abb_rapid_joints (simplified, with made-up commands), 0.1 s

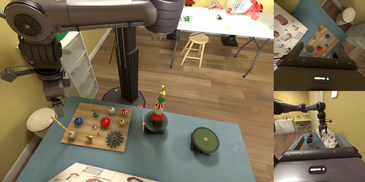R joints 67 49 -62 87 -45 58 -133, 529 -53 552, -17 98 -7, 98 17 10, 110. L joints 86 62 -83 99 -80 -2 -77, 528 285 375, 19 -14 -97, -40 -91 5, 110. Torso joints 901. Base. Camera 560 669 765, -49 -40 -78, -65 76 1
T_ROB_R: MoveAbsJ [67.4,49.1,-61.9,86.9,-44.8,58.1,-133.2], v10, fine, tool0;
T_ROB_R: g_MoveTo 110.0;
T_ROB_L: MoveAbsJ [86.5,61.8,-83.2,98.8,-80.1,-1.5,-76.9], v10, fine, tool0;
T_ROB_L: g_MoveTo 110.0;
Set_torso [900.5];
Set_base [0.0,0.0,0.0];

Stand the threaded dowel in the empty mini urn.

T_ROB_R: MoveAbsJ [67.6,49.2,-61.6,87.1,-44.9,58.0,-133.0], v20, fine, tool0;
T_ROB_L: MoveAbsJ [94.1,47.8,-96.2,88.8,-79.0,1.6,-70.8], v600, fine, tool0;
Set_torso [897.4];
Set_base [-0.1,-0.1,0.0];
